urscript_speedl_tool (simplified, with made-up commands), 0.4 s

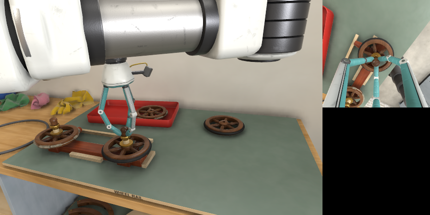R -122 300 561, 0 100 0, -34 0 -94, 15, tips 0 -15 198, 11 6 198, -13 8 198. Base. Camera 415, -2 38 92, 100 6 0

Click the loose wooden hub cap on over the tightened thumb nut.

speedl(in_tool([0.000, 0.000, 0.000, 0.00, 0.00, -0.02]), a=5)
rq_move(225)
set_thumb([0.000, -0.024, 0.005])
set_index([0.033, 0.012, 0.007])
set_middle([-0.030, 0.019, 0.009])
set_base([0.000, 0.000, 0.000])
